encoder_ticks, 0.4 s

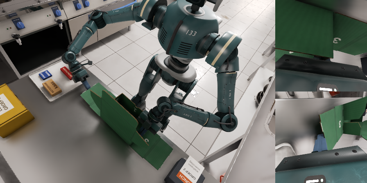R joints 55 53 -72 75 122 -65 2, 493 -232 24, -1 73 -69, -1 69 73, 0. L joints 37 39 -56 113 24 -78 63, 497 150 34, 57 -6 -82, -2 100 -10, 2. Torso joints 460. Base. Camera 798 281 806, -51 -33 -79, -67 73 13
2675,2655,1232,2900,3433,1306,2074,0,2468,2490,1405,3337,2322,1163,2761,2,460,0,0,2048

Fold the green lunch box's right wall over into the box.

2671,2668,1265,2918,3521,1289,2055,40,2485,2462,1373,3324,2278,1110,2754,0,461,0,0,2048
